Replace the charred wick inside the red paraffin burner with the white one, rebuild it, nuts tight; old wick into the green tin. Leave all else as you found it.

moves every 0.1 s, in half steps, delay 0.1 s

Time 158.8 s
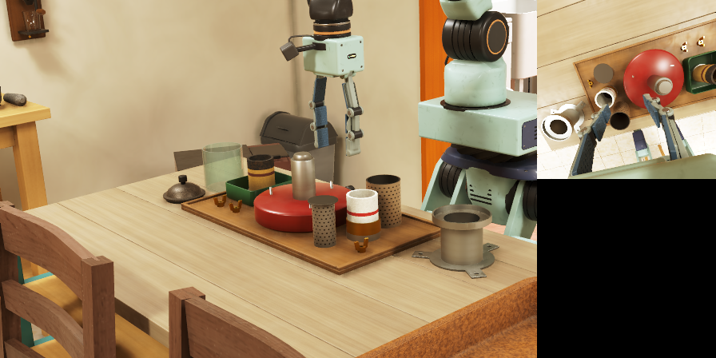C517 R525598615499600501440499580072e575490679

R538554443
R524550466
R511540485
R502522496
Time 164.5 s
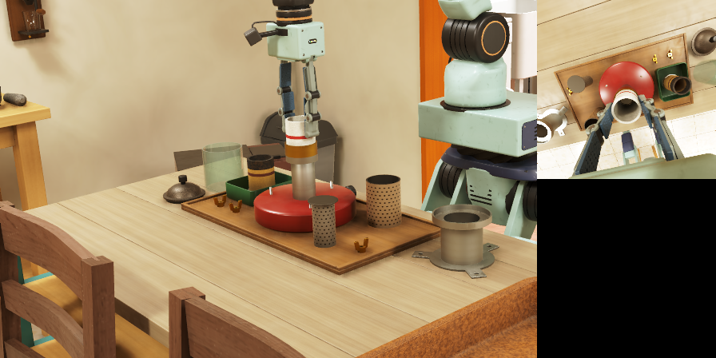C517 R508592634499600501440499580053e572489686

hold
hold
R500518500
R500538500
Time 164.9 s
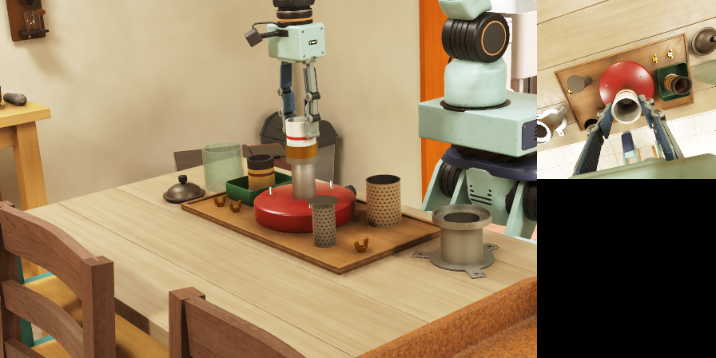C517 R509592635499600501440499580053e572489686

R499552498
R499556498
R500552500
R500540503
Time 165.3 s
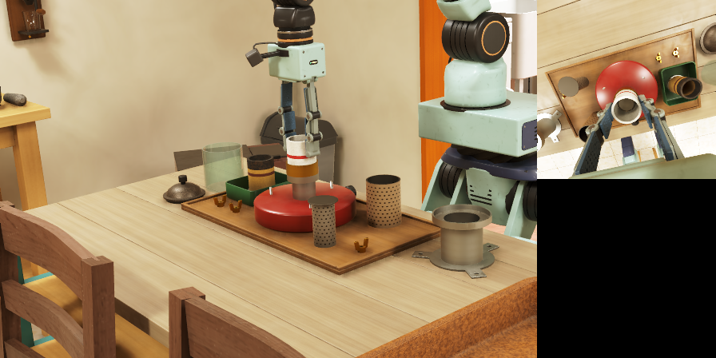C517 R508603634500600501440499580053e568491684

R500526503
R500514500
R500506500
R500502500500500500519
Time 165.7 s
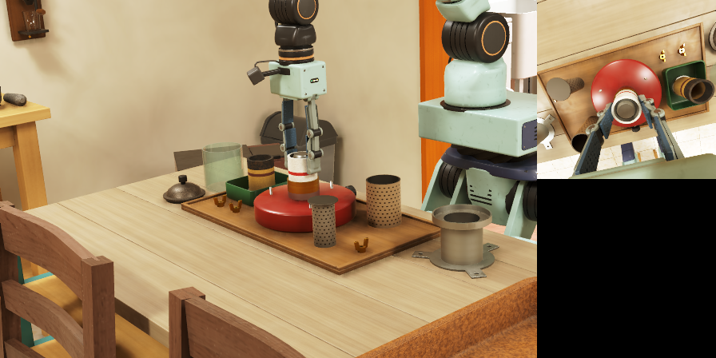C517 R508609635499600500440499580053e566493682

hold
hold
hold
hold
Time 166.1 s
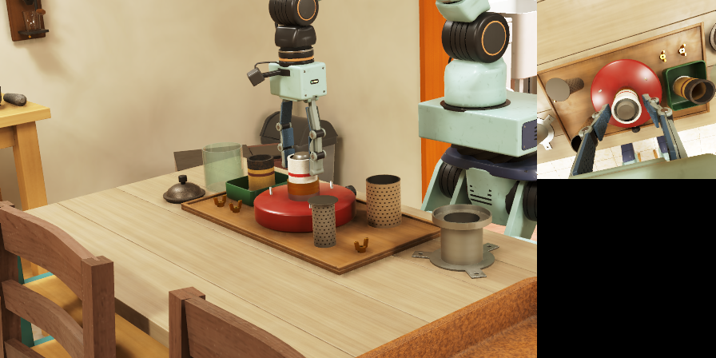C517 R508610635499600500440499580072e566493682

hold
R500472500
R503444497
R514432488
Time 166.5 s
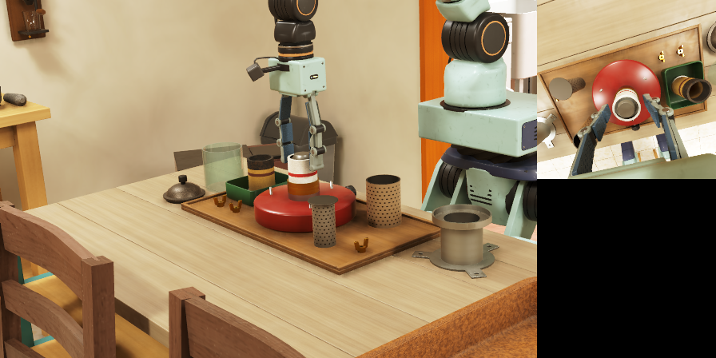C517 R508605634499600500440499580072e567492683

R528440474500500500540
R549462453
R569488439
R575508431
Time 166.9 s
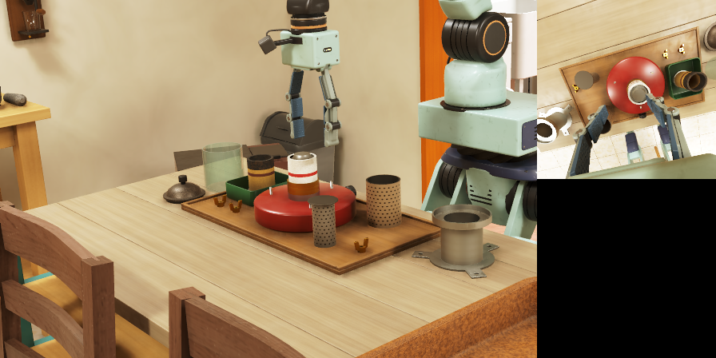C517 R516595627499600500440499580089e573489684

R573518432
R575526434
R573528435
R572530433
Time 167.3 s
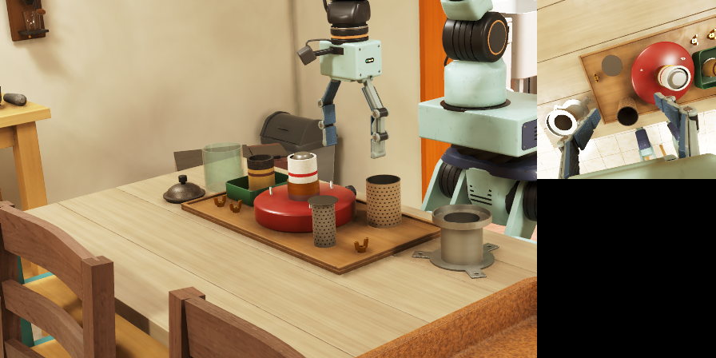C517 R532599612499600501440499580112e577490678

R572530433
R572532433
R572532433
R570532435
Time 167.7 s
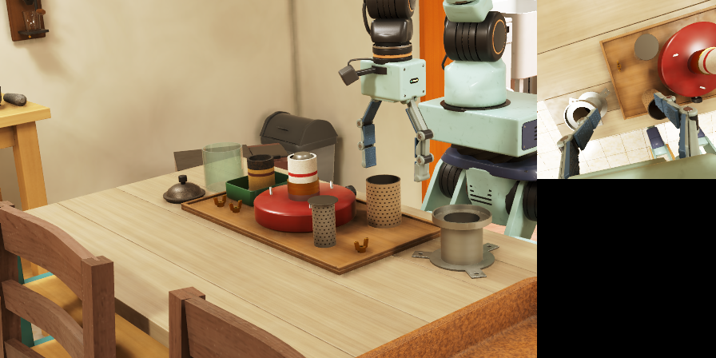C517 R548606596499600501440499580112e579493668

R572528433499500498500
R570524435
R566520441
R550514454
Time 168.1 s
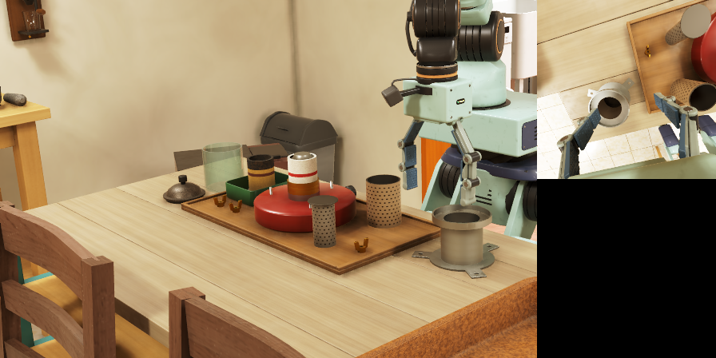C517 R563612582499600501440499580112e582499657

R532506470
R514502485
R505500496
hold
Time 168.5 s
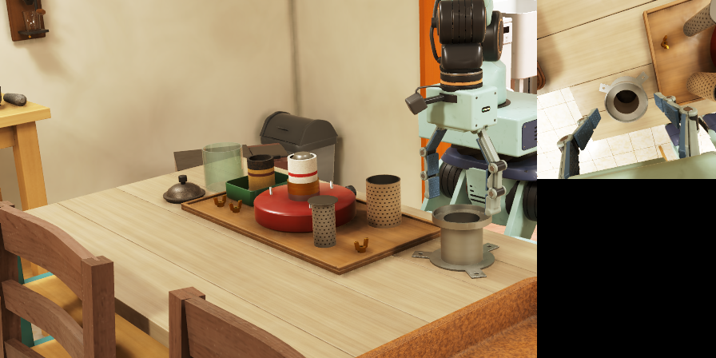C517 R569614576499600500440499580112e585503652

R500498500
R500502500
R500514500
R500528500
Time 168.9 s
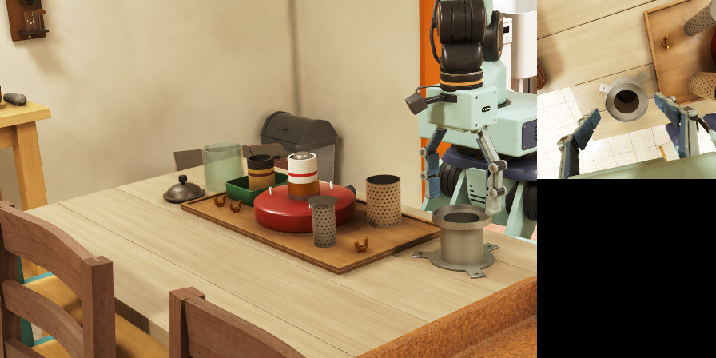C517 R569614576499600500440500580112e585503652

R500536500
R500534500
R500522500
R498510501
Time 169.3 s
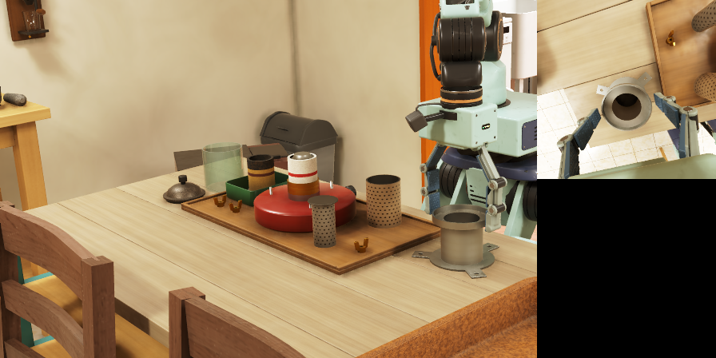C517 R569621576499600500440499580112e584505650

R498504501
hold
R500500500502500499472
hold
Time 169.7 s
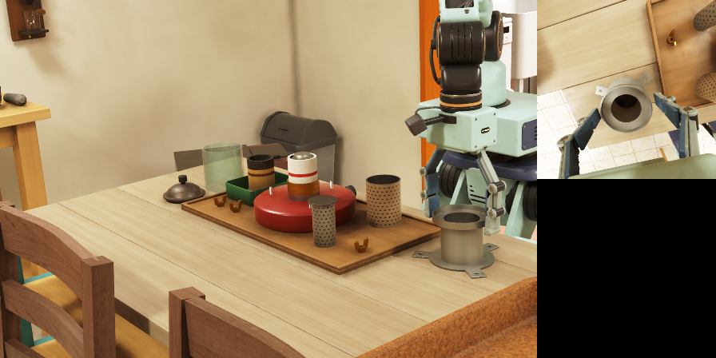C517 R569622576499600500440499580112e584506649

R500500500500500500500
hold
hold
R500500500
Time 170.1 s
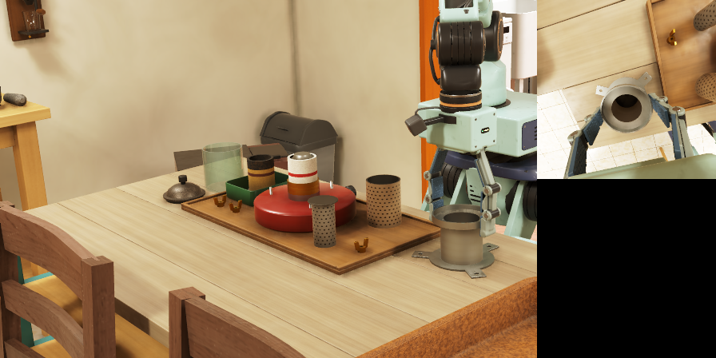C517 R569622576500600500440499580093e583506649

hold
hold
R500490500
R498476501
R492446506
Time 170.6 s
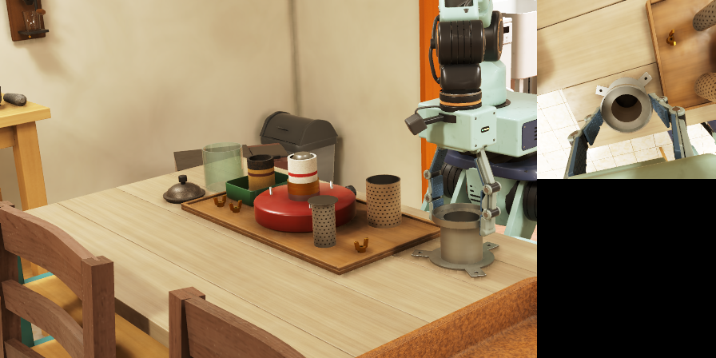C517 R569621576500600501440499580093e584506649

R483422514
R466410531
R452416546
R439428558
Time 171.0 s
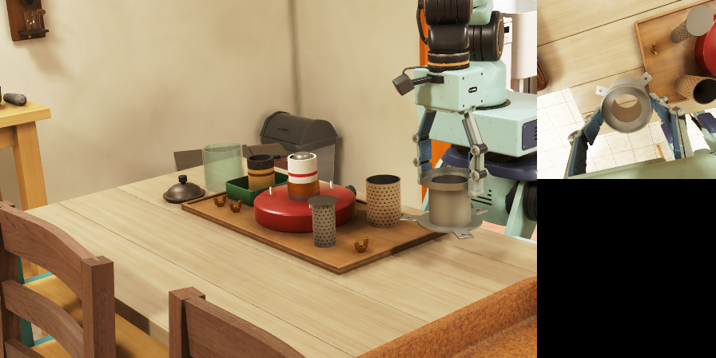C517 R564604581500600500440500580093e584499657

R431438561
R428450567
R425456569501500502500
R422462572
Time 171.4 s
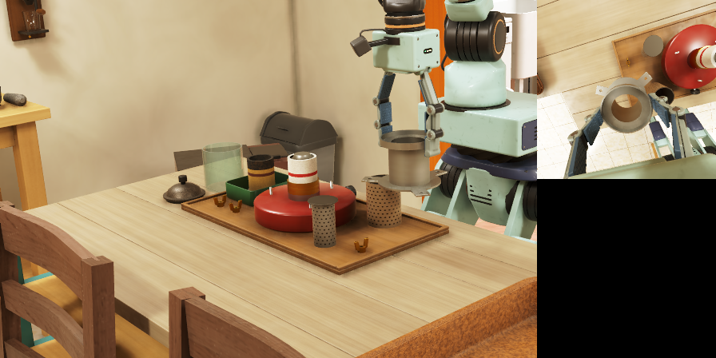C517 R549592595500600500440500580093e582492669

R420466573
R419472575
R418478573
R418482573
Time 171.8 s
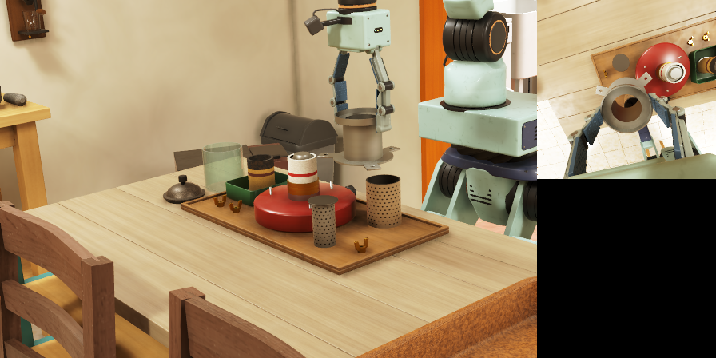C517 R532585612500600500440500580093e581488679

R419486575
R420494573
R427502568
R445512550
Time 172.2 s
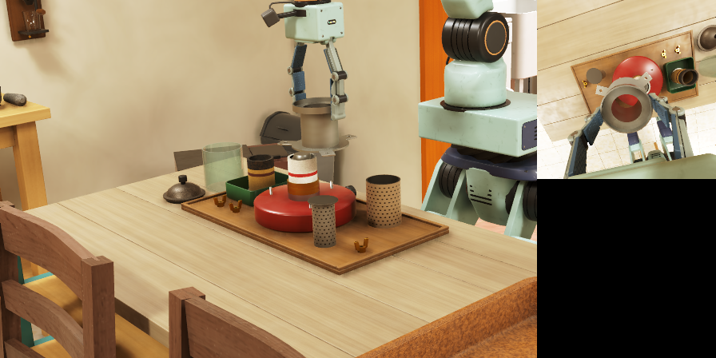C517 R515583628500600500440500580093e577487685

R465516533e479504510
R485512513
hold
hold
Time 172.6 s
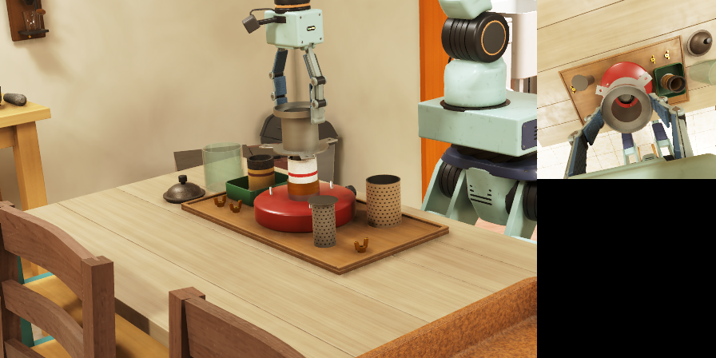C517 R508586635500600501440499580093e573488687

hold
R500512500
R500530500
R500544500
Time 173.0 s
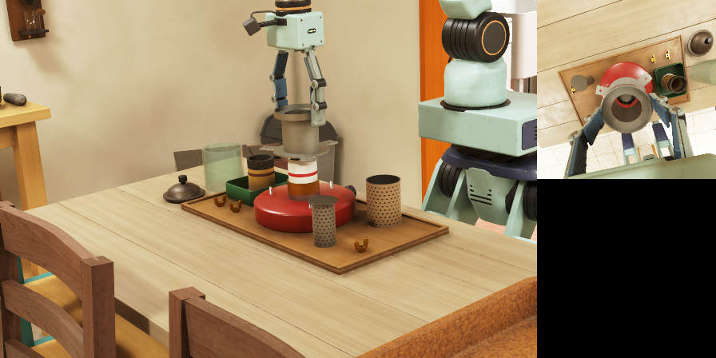C517 R508588634500600501440499580093e573488687

R500548500
R500540500
R501530502
R503516500
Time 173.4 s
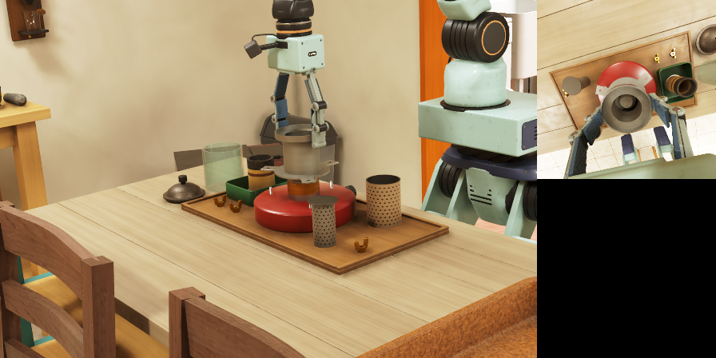C517 R508598634500600501440499580093e570490685

hold
R500496500
hold
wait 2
R500500500
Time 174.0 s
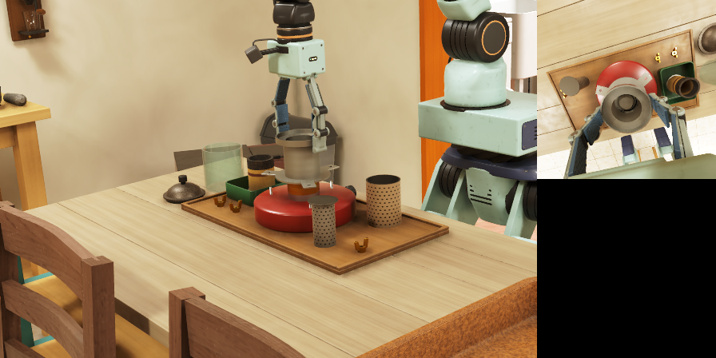C517 R508599634500600501440499580093e569490684

R500504500
R500508500
R500506500
R501506502
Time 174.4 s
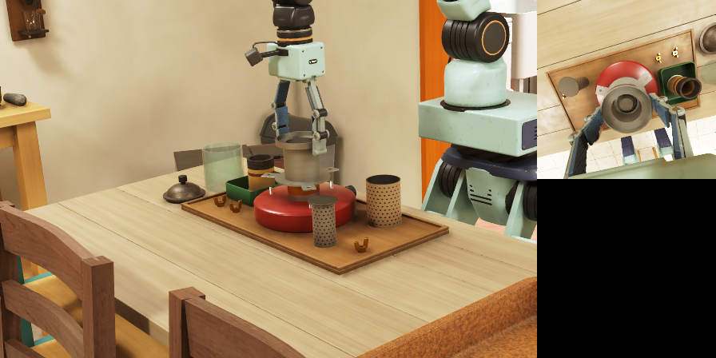C517 R508601634500600501440499580093e569491684

R501506502
R500508500
R500510500
R500510500
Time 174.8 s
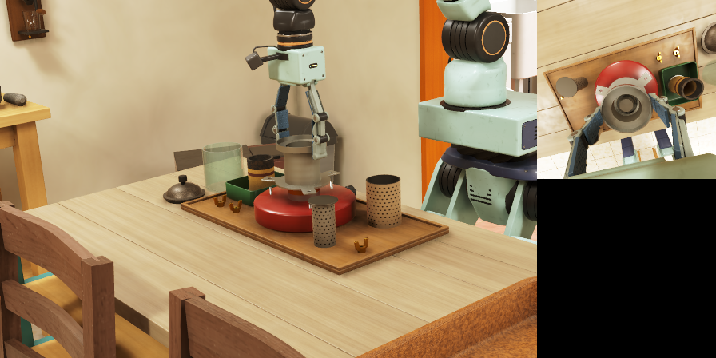C517 R508603634500600501440499580093e568491684

R500508500
R500508500
R500510500
R500508500
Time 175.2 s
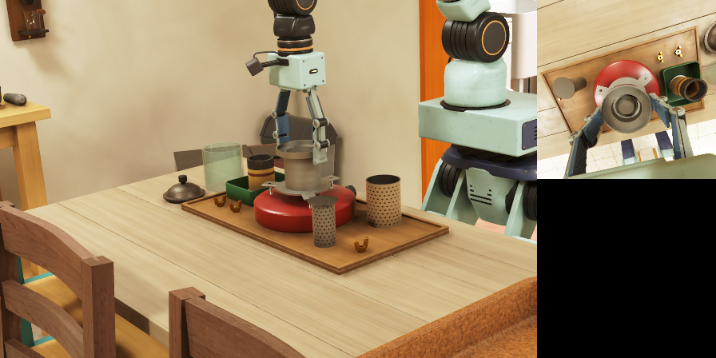C517 R508605634500600501440499580093e568492683

R500506500
R500506500
R500506500
R500506500
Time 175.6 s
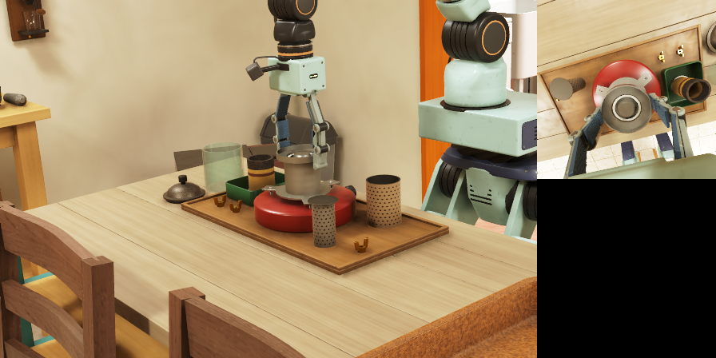C517 R508607634500600501440499580093e567492682

R501508502
R501508502
R500506500
R500506500499500498519
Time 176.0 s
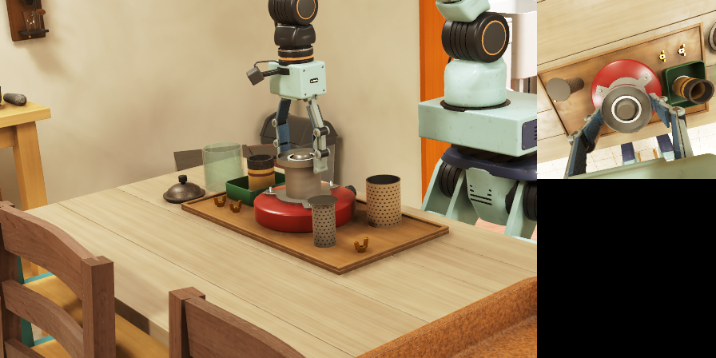C517 R508609635500600501440499580093e566493682

hold
R500500500500500500500
hold
hold
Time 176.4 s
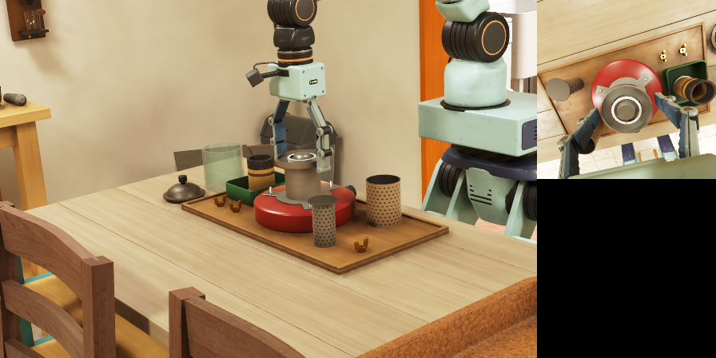C517 R508610634500600500440500580112e566493682

hold
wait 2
R500478500
R502454499
R506430492
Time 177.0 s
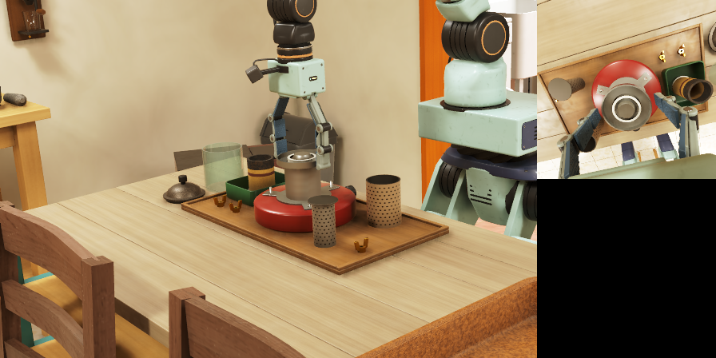C517 R508606634500600500440500580112e566493682

R510420478500500500460
R520428456500500500460
R531448434500500500460
R539478419502500499460
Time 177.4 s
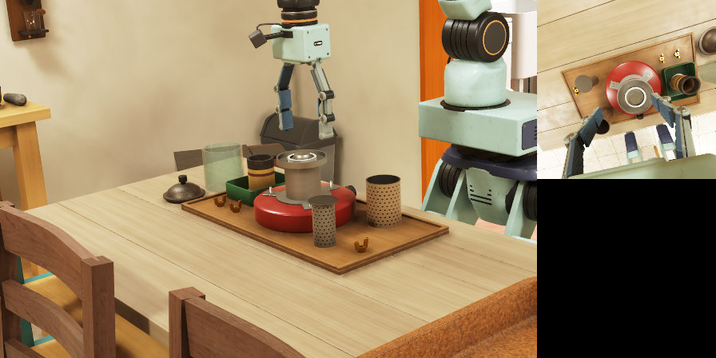C517 R511591628500600500440500580095e572489684

R542502411502500499460
R541522412500500500460
R542532417500500500460
R540542421500500500472
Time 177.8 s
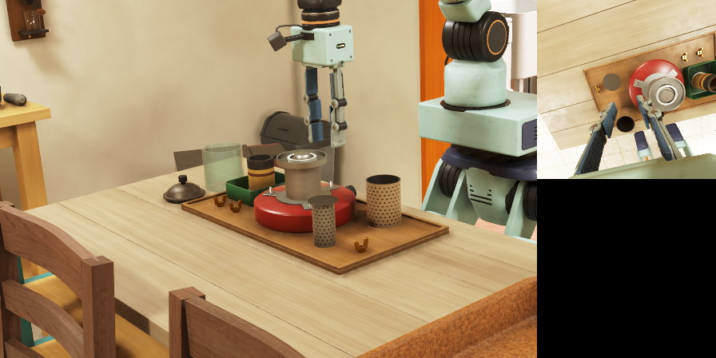C517 R520592609500600501440499580038e571493675

R536552422
R533560427
R530566437
R522574455
